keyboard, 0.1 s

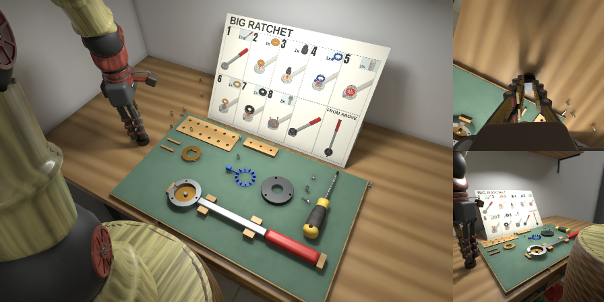R -282 603 623, 1 100 0, -2 0 100, 18. Camera 654, -4 75 66, 100 6 0

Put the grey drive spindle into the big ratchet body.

> r6 x9
